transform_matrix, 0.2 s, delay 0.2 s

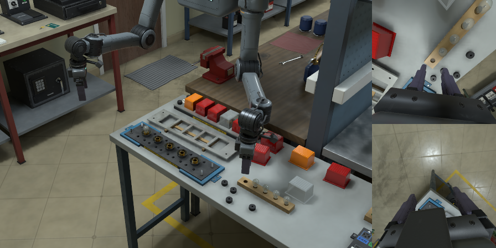R 540 -246 208, 0 0 -100, -63 -78 0, 94. L 351 486 95, 0 0 -100, 87 50 0, 39. Base. Camera 1418 1213 1154, -59 -58 -56, -69 72 -1
right matrix: 0.780 -0.626 0.001 0.540 -0.626 -0.780 -0.002 -0.246 0.002 0.001 -1.000 0.208; gripper: 0.094
left matrix: -0.498 0.867 -0.001 0.351 0.867 0.498 -0.003 0.486 -0.002 -0.002 -1.000 0.095; gripper: 0.039
base: 0.000 0.000 0.000

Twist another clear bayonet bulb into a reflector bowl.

right matrix: 0.780 -0.626 0.000 0.540 -0.626 -0.780 -0.003 -0.246 0.002 0.002 -1.000 0.208
left matrix: -0.528 0.849 -0.002 0.347 0.849 0.528 -0.003 0.530 -0.001 -0.003 -1.000 0.079
